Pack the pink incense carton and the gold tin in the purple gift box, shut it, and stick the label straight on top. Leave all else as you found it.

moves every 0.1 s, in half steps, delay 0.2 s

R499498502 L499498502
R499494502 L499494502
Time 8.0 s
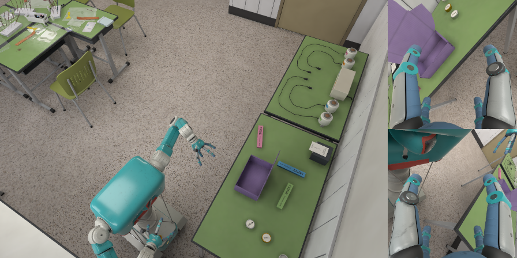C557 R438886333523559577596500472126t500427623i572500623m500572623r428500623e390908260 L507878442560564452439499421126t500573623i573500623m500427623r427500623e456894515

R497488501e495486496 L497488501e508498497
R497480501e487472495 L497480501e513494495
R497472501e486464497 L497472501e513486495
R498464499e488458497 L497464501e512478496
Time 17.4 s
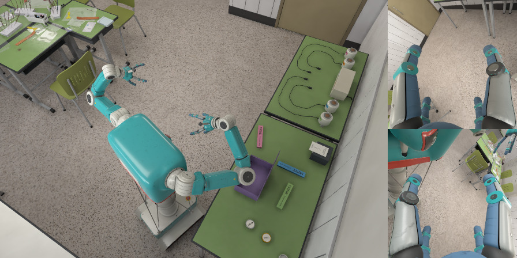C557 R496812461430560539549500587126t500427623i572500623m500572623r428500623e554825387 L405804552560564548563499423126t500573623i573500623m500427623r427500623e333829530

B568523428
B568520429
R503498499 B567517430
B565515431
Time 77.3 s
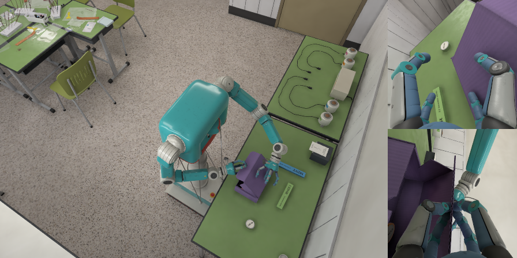C557 R567889431597484520497416446002t500492619i508500620m500507620r491500620e444888416 L595893405459557429411490544100t500556623i556500623m500443623r447500623e594858512

R509508493492500488500t500512492m500479484r522500484 Lr493500500
R506500496500502500500t500506495i487500490m500487490r514500490
R503494497506502511500t500494501i503500499m500503499r498500499 Lr492500499
R500490500511500522500t500485503i515500503m500516503r486500503 L493506501
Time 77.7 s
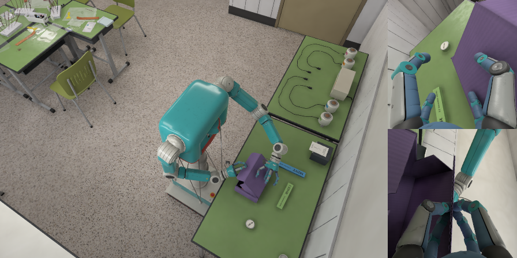C557 R568891431593470523483413454002t500492619i508500620m500508620r491500620e449888423 L595893405459557429411490544100t500556623i556500623m500443623r447500624e594858512

R498484499515500528500t500484504i518500504m500518504r483500504 Lr491500499
R497480501518500531500i517500504m500517504r485500504
R496476505521500532500t500496501i512500502m500507501r493500501 Lr492500498
R494474504522502535500i504500501r498500500 Lr492500498
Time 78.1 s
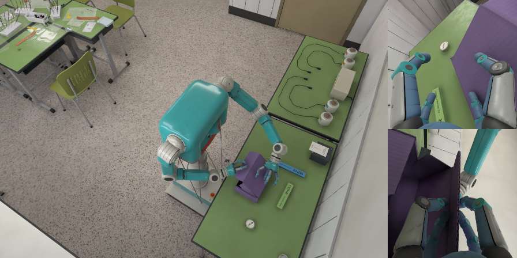C557 R568890431596481521494415448026t500479622i519500622m500518622r482500622e445888418 L595894405458557429411489544100t500556623i556500623m500443623r445500624e594858512

R495476502521502534500i498500500m500499500e526486389
R497480501518500529500 Lr492500498
R500482500515500526500 Lr492500499
R499486502511500520500
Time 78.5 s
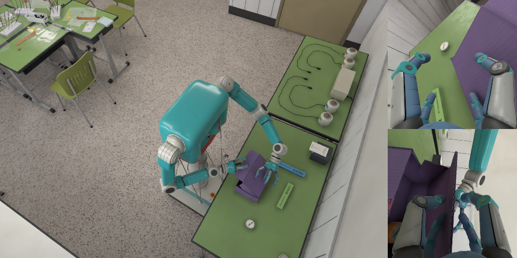C557 R567886431598502519514425436037t500475623i528500623m500525623r475500623e447887396 L595893405458556429411489544099t500556623i556500623m500443623r444500623e594858512

R499488502507500514500i499500500r502500500 Lr491500499
R497492501r503500499
Rr504500499
hold
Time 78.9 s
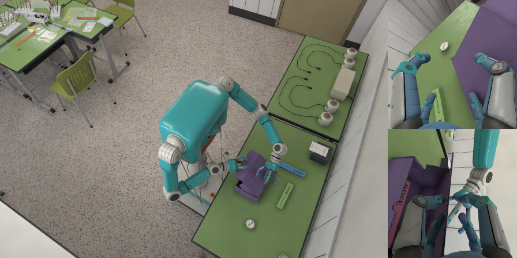C557 R567884431597516520525434429036t500475623i525500623m500525623r473500624e452884386 L595893405458556429411489544099t500556623i556500623m500443623r444500623e594858512

Rr504500499
Rr504500499
Rr504500499
R500496500501496498500r504500499 L497504501r491500498
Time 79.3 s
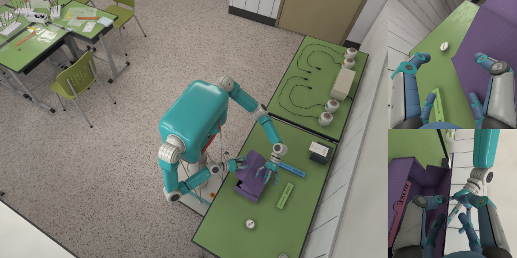C557 R567883431597516520526435429036t500475623i525500623m500525623r474500624e453884385 L595893405458556429411489544099t500556623i556500623m500443623r444500623e594858512

R500494500506492496500 L499504497500502500500
R501494498509488495500r504500499 L500502494500504500500
R499492497509486495500 L500502494500504500500
R492492503507488494500t500502499i497500499m500497499 L500502494500504500500r494500499
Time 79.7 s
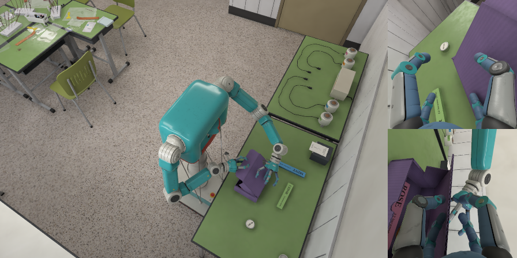C557 R567883431596514524528436428036t500475623i525500623m500525623r475500623e453883384 L595894405457556429411489545099t500556623i556500623m500443623r442500623e594858511

R482494512506492496500t500509497i487500495m500487495r513500495 L499502491500504500500
R473494519503494497500t500517492i476500488m500476488r524500488 Lr496500500
R468492521t500520490i472500484m500473484r528500483 L498498499r498500500
R474494517t500511494i484500490m500484490r517500489
